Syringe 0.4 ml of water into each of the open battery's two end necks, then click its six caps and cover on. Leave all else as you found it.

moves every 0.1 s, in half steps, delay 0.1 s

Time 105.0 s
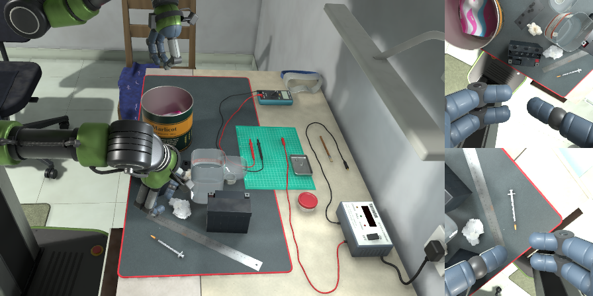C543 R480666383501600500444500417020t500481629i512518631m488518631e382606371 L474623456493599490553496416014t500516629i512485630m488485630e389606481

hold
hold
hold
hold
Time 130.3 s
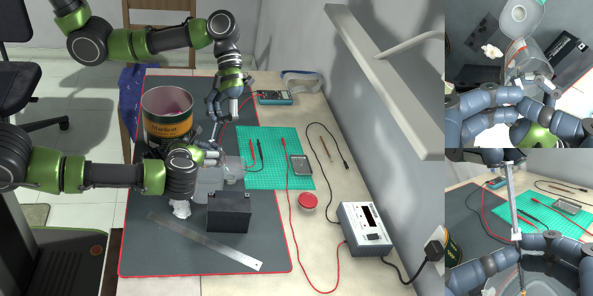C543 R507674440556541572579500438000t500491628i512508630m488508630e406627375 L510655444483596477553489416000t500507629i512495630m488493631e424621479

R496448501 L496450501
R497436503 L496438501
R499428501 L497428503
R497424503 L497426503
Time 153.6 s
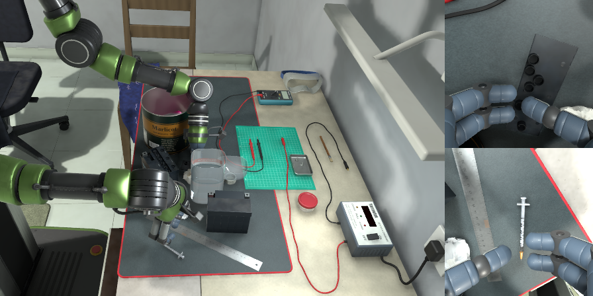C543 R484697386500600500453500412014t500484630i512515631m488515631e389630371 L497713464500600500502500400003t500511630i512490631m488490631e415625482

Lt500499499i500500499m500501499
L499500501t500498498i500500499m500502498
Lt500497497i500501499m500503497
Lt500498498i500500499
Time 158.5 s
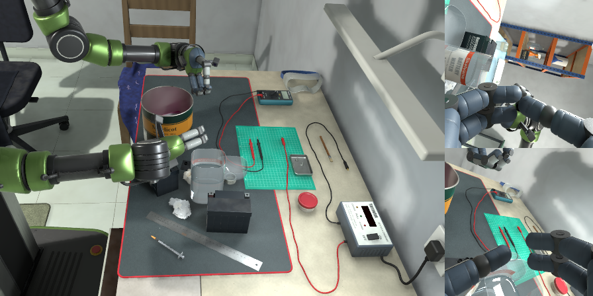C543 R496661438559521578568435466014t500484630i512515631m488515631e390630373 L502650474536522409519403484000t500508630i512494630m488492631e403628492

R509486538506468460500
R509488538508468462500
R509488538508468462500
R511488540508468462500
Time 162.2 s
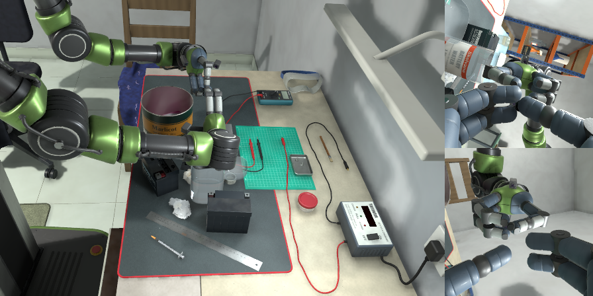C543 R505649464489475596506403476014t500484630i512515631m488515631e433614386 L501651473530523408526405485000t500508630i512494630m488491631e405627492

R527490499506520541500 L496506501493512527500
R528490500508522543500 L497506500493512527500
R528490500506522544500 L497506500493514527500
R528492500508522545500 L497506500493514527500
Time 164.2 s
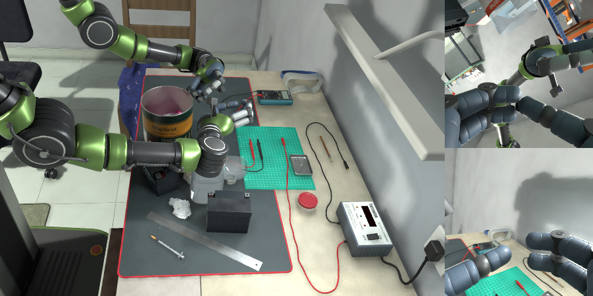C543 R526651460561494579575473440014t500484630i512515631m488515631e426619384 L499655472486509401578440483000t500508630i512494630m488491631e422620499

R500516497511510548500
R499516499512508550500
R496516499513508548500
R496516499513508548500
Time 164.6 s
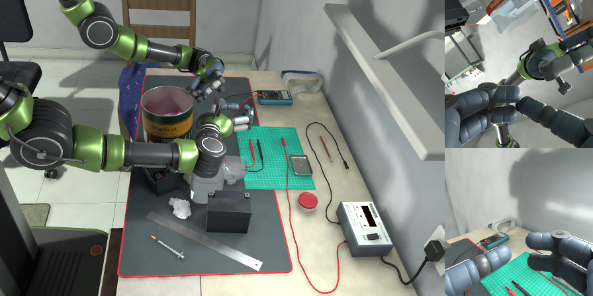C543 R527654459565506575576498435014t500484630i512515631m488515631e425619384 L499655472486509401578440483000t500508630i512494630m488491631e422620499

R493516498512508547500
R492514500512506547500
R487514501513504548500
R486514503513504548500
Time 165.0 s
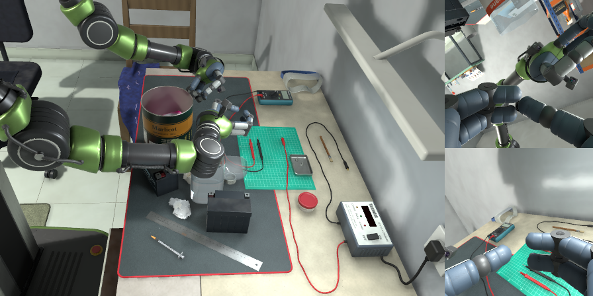C543 R526657459565518574570522432014t500484630i512515631m488515631e423620384 L499655472486509401578440483000t500508630i512494630m488491631e422620499

R483514503516502548500
R482512504516502548500
R480510503516502548500
R479510504513502548500
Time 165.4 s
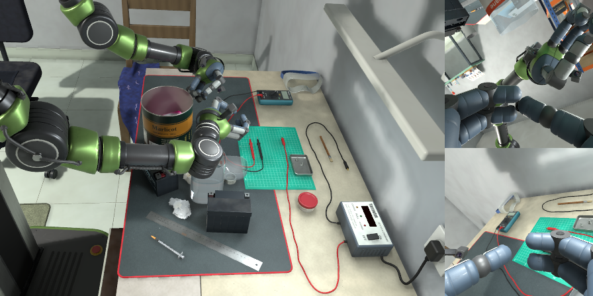C543 R524660459560529575560545434014t500484630i512515631m488515631e423620383 L499655472486509401578440483000t500508630i512494630m488491631e422620499

R477508505513502548500
R476506507515502547500
R476504507516500548500
R473504507518498547500
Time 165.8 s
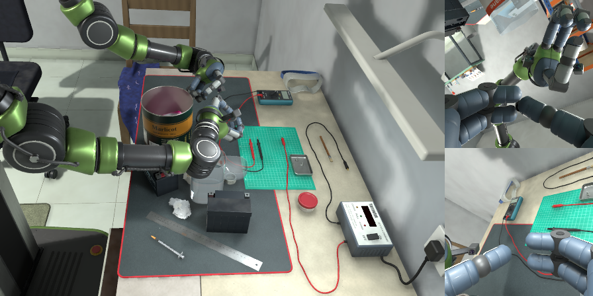C543 R521662459552538577545564438014t500484630i512515631m488515631e421621383 L499655472486509401578440483000t500508630i512494630m488491631e422620499

R473502507518498547500
R473500507518498547500
R472496508518496547500
R470496509518496547500
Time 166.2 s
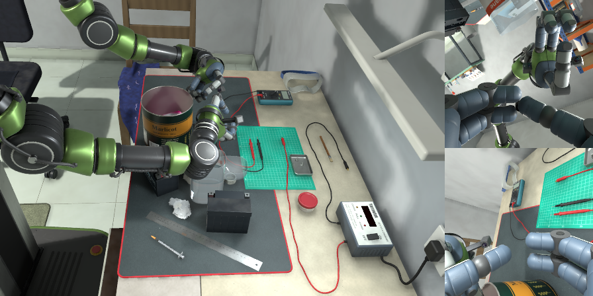C543 R517663460540543581526579445014t500484630i512515631m488515631e420621383 L499655472486509401578440483000t500508630i512494630m488491631e422620499

R469494508518496547500
R469492508518496547500
R469488508518496547500
R469486508519496546500
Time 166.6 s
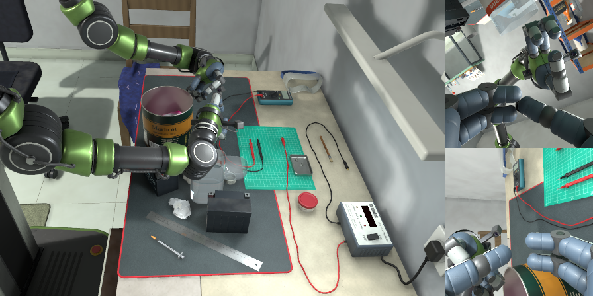C543 R512662461527544586505588453014t500484630i512515631m488515631e420622383 L499655472486509401578440483000t500508630i512494630m488491631e422620499

R470484507519494546500
R469482505521492544500
R469480505522490546500
R469480505522490546500
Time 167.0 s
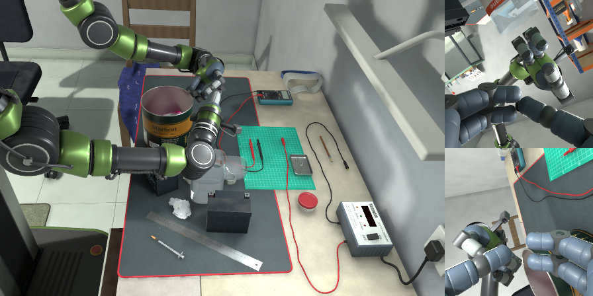C543 R508659462514540591484591462014t500484630i512515631m488515631e419622382 L499655472486509401578440483000t500508630i512494630m488491631e422620499

R472478505522490546500
R472476505521490544500
R473478507521490544500
R473478507521492544500
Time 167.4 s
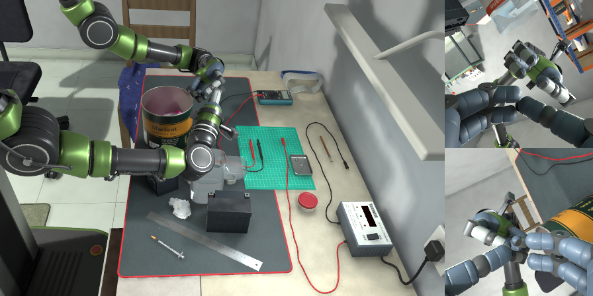C543 R503656463500530595463588472014t500484630i512515631m488515631e418622382 L499655472486509401578440483000t500508630i512494630m488491631e422620499

R477482508519492540500
R479484512515494533500
R481488524510496521500
R481492535505498511500
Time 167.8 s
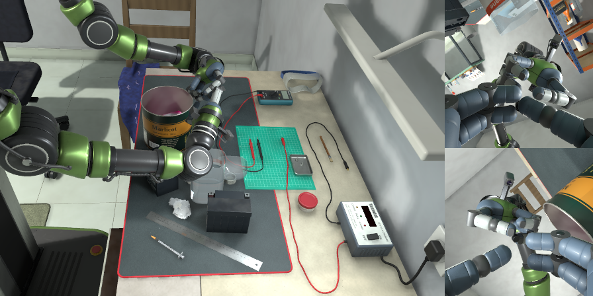C543 R499653464490519598445581479014t500484630i512515631m488515631e418622383 L499655472486509401578440483000t500508630i512494630m488491631e422620499

R485496531
hold
hold
hold
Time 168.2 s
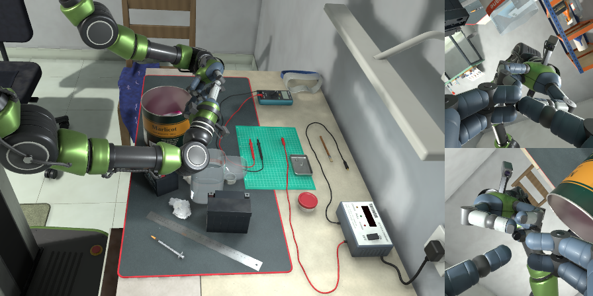C543 R497652468488516598441578480014t500484630i512515631m488515631e417623384 L499655472486509401578440483000t500508630i512494630m488491631e422620499

hold
R497498506497496500500
R497500511494492503500
R498500516493488504500
R498500518493486504500
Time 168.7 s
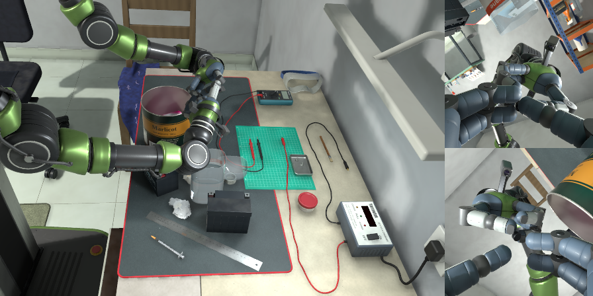C543 R497652469486517598441578478014t500484630i512515631m488515631e418622384 L499655472486509401578440483000t500508630i512494630m488491631e422620499

R498500518494488503500
R497500517496492501500
R496502515
R496502515
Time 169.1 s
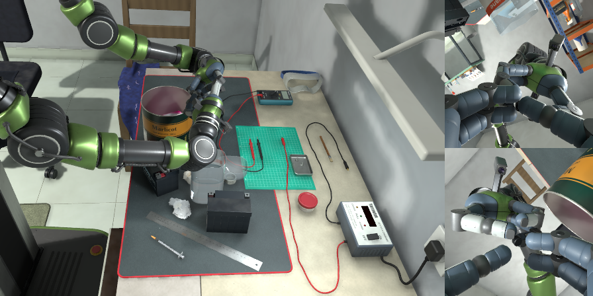C543 R497652471480520596441576472014t500484630i512515631m488515631e422620386 L499655472486509401578440483000t500508630i512494630m488491631e422620499

R494502511
R494500508
hold
hold
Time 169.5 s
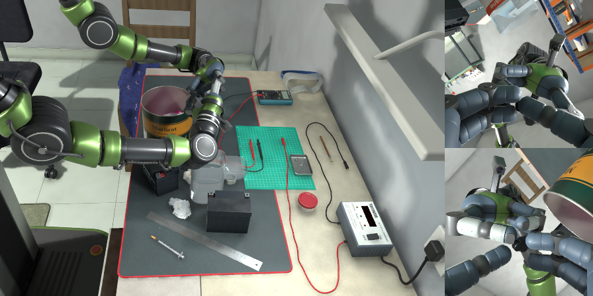C543 R497653473479520596441576471014t500484630i512515631m488515631e423620387 L499655472486509401578440483000t500508630i512494630m488491631e422620499

hold
R497500503
Rt500504500i500496500m500496500
R497500503t500505500i500495500m500495500
Ri500495500m500495500
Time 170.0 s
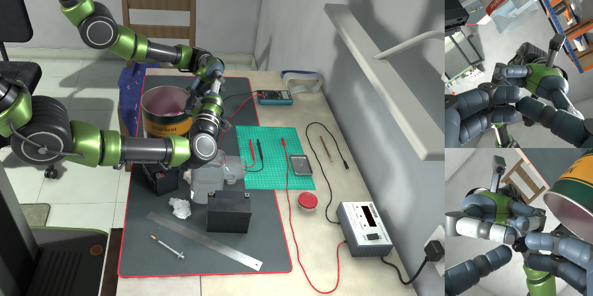C543 R497653473479520596441576471011t500486630i512514631m488514631e423620387 L499655472486509401578440483000t500508630i512494630m488491631e422620499

Rt500502499i500498499m500498499
R496500501
Rt500503498i500498499m500498499
Rt500503499
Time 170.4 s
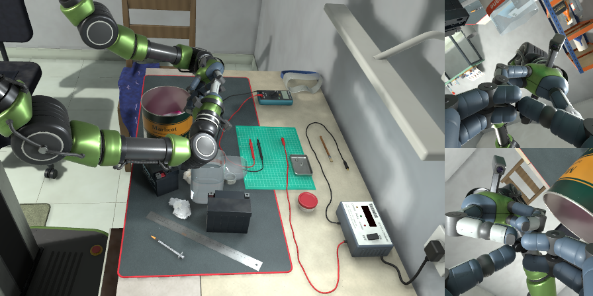C543 R497653473479520596441576471005t500488629i512511630m488510630e423619387 L499655472486509401578440483000t500508629i512494630m488491631e422620499

Rm500499500
hold
hold
hold
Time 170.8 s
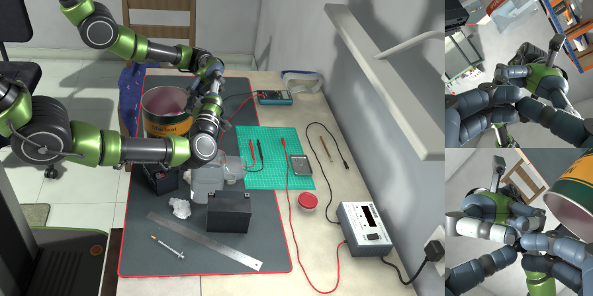C543 R497653473479520596441576471003t500490629i512510630m488509630e423620387 L499655472486509401578440483000t500508629i512494630m488491631e422620499

hold
Rt500501500i500499500
Rt500499500i500500501
Rt500498500i500502500m500502500 Lt500499500
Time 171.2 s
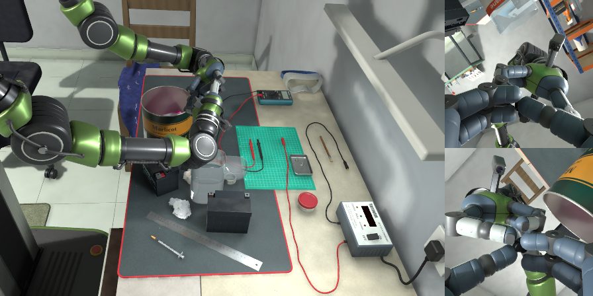C543 R497653473479520596441576471003t500490629i512510631m488509630e423620387 L499655472486509401578440483000t500508629i512494630m488491631e422620499

Rt500497500i500503500m500503500
Rt500497500i500504499m500504500
Ri500502500
Rt500498500i500501500
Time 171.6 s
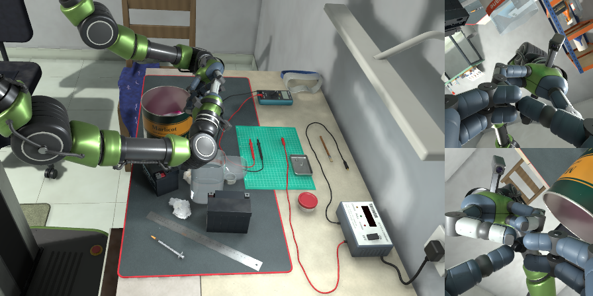C543 R497653473479520596441576471009t500486629i512513630m488512630e423620387 L499655472486509401578440483000t500508630i512494630m488492631e422620499

Rm500501500
R497498503m500501500
Lt500497498
R497498506
Ri500501500
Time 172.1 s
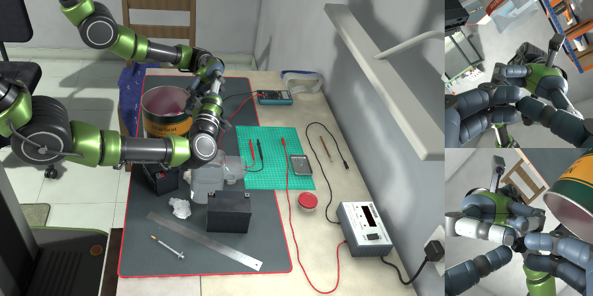C543 R497653473479520596441576471012t500485629i512514630m488513630e423620387 L499655472486509401578440483000t500508630i512494630m488492631e422620499

hold
hold
Rm500501501
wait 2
R497500500
Rt500504500i500496500m500496500
Ri500495500m500495500
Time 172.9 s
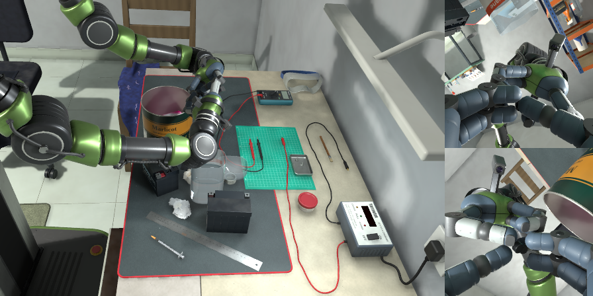C543 R497653474479520596441576471013t500485629i512515631m488514631e423619387 L499655472486509401578440483000t500508630i512494630m488492631e422620499

Rt500504500i500495500
Rt500501499i500499499m500499499
Rt500501499
Rt500503499i500498499m500499499
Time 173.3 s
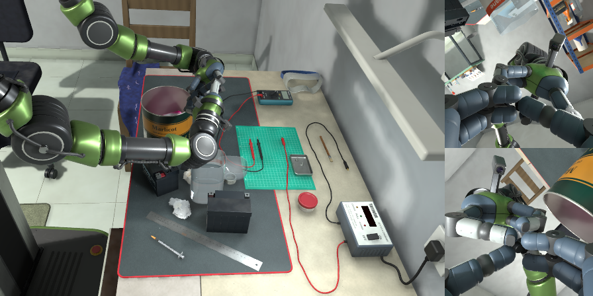C543 R497653474479520596441576471006t500488629i512511630m488510630e423619387 L499655472486509401578440483000t500508630i512494630m488492631e422620499

Ri500498500
Rm500498500
hold
Ri500498499
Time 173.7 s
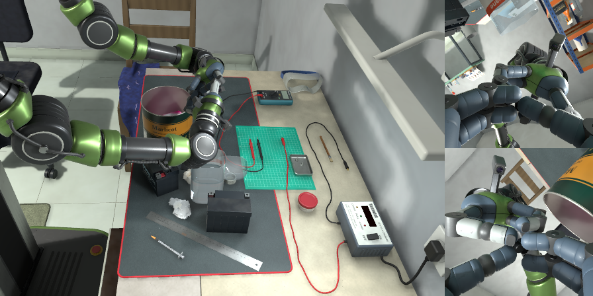C543 R497653474479520596441576471004t500489629i512511631m488509630e423619387 L499655472486509401578440483000t500508630i512494630m488491631e422620499

hold
hold
Lt500499499m500502499
Lt500501500m500501500
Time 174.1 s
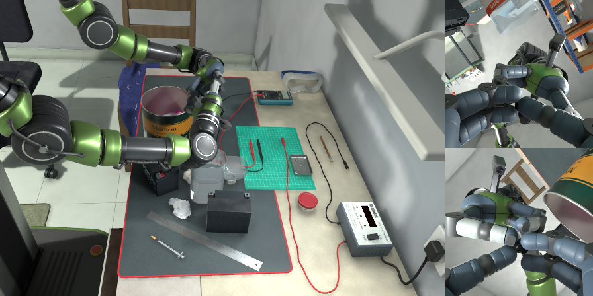C543 R497653474479520596441576471003t500489629i512511630m488509630e423619387 L499655472486509401578440483000t500508630i512494630m488491631e422620499

Lt500502500i500498500m500498500
Lt500503500i500497500m500497500
Lt500505500i500495500m500495500
Lt500508500i500493500m500494499
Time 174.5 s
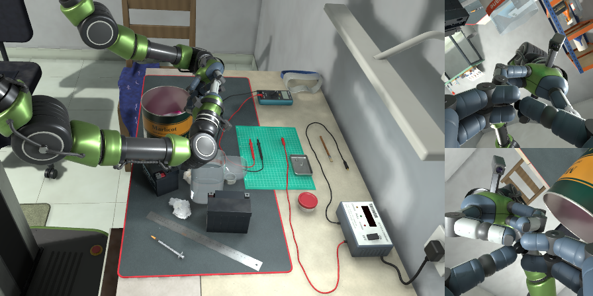C543 R497653474479520596441576471003t500490629i512510630m488509630e423619387 L499655472486509401578440483002t500510629i512492630m488489631e422620499

Ri500498499 Lt500508500m500496499
Lt500505500i500496501
Lt500501500
hold
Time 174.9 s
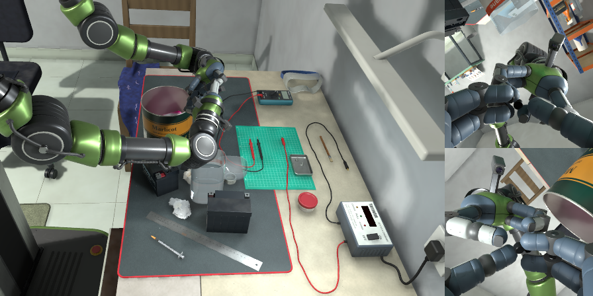C543 R497653474479520596441576471003t500490629i512510630m488509630e423619387 L499655472486509401578440483015t500517629i512486630m488485631e422620499

Lt500499500
hold
L497500503
L497500506
L500500511
L501500518
L504498527
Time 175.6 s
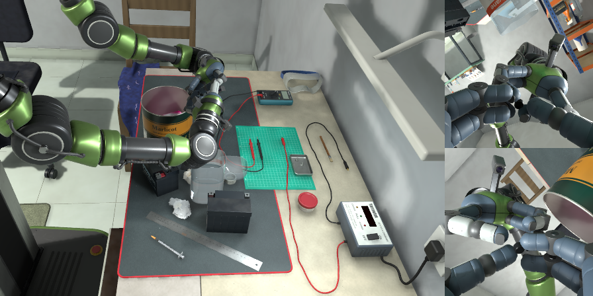C543 R497653474479520596441576471003t500490629i512510630m488509630e423619387 L499655473486509401578440483014t500516629i512486631m488485631e423620500

L505498534
L504498533
hold
hold
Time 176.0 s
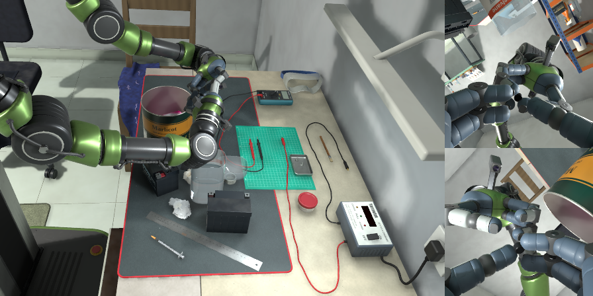C543 R497653474479520596441576471003t500490629i512510630m488509630e423619387 L500655478486509401578440483014t500516629i512486631m488485631e426618503

hold
hold
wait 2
L497500500503504497500
L496502499510506493500
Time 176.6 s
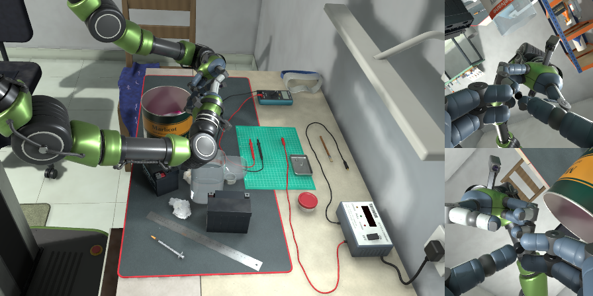C543 R497653474479520596441576471003t500490629i512510630m488509630e423619387 L501655478486509401578440483014t500516629i512486631m488485631e426617503

L494504494519512488500
R496498501 L493506493527516485500
R494494497494496500500 L493506490533518479500
R492490491487492498500 L492508489537520478500
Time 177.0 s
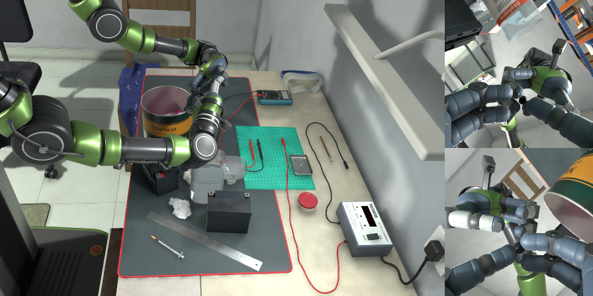C543 R497653474479520596441576471003t500490629i512510630m488509630e423619387 L500656477480521404573438472014t500516629i512486631m488485631e427617503

R488484481480484497500 L490510487536522477500
R483480474472478497500 L490510487537524475500
R484476469465474495500 L492512489536524474500
R484476466460472494500 L492514489536524474500
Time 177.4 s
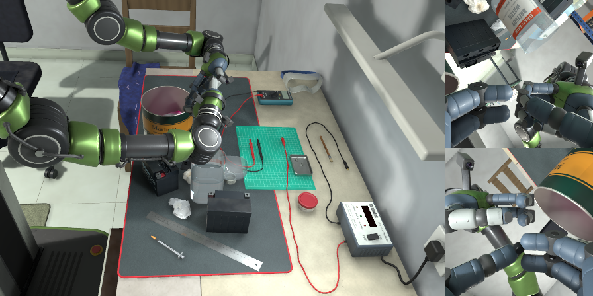C543 R495651471471531591445573458003t500490629i512510630m488509630e422620386 L499658475473542413560437451014t500516629i512485631m488485631e427617501

R482478464456474495500 L492518489533526474500
R481482463455476496500 L492520489533526474500
R479488464453480495500 L490522487532526472500
R479492464453482495500 L490524487532526472500
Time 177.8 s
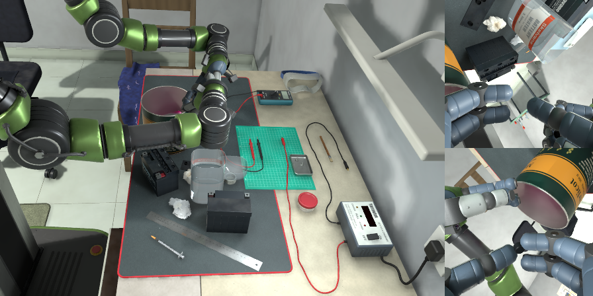C543 R492648464460551576455562435003t500490629i512510630m488508630e423620385 L498662473470562427543441432014t500516629i512485631m488485631e427618498

R478500463451484495500 L489526486532528472500
R478506463451488495500 L492528486532528472500
R478516463449492494500 L492530486530530471500
R477524464449494494500 L490534487529530472500
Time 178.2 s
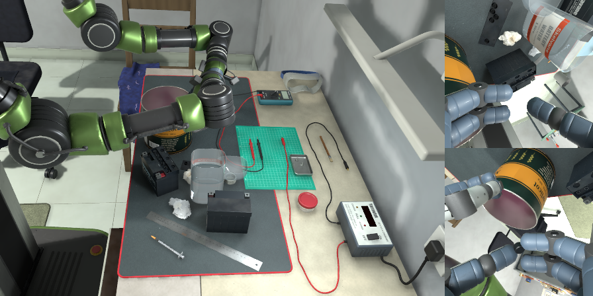C543 R489649458457570557462544418003t500490629i512510630m488508630e423620385 L497666471471577444523449417014t500516629i512485631m488485631e426619495

R477532464449498491500 L489536486529530472500
R477538464449500491500 L490540487529530472500
R477546464451504489500 L490542487529532472500
R477554464451508489500 L489544486527532474500
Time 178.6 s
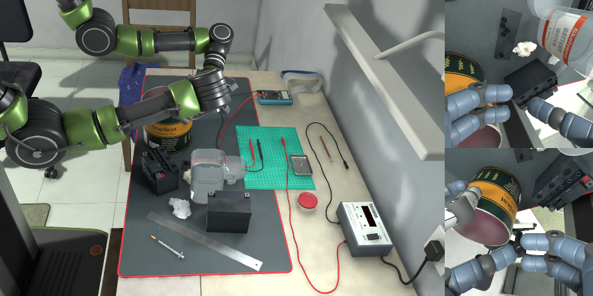C543 R486654451460585535465521409003t500490629i512510630m488508630e421621386 L496673469476589462502461408014t500516629i512485631m488485631e424621491

R475562466452512488500 L489546486526532472500
R477568464452514485500 L489548486526532472500
R475572466455516482500 L489550486526534472500
R477576464456518481500 L487552487524534474500
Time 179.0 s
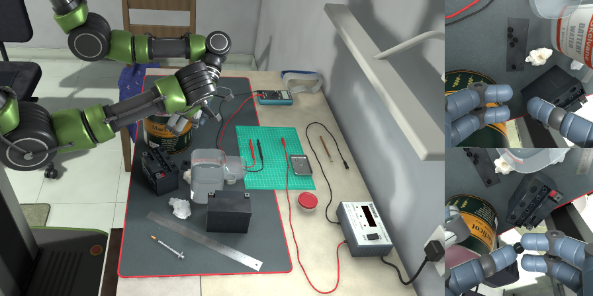C543 R483664445467593514460500408003t500490629i512510630m488508630e415623386 L495680467484597479481476405014t500516629i512485631m488485631e421622487

R476578467458522480500 L489552489524534474500
R479578470461522480500 L489558489524534476500
R482576476468518484500 L490572490520526481500
R486574483478512488500 L493586493514518486500
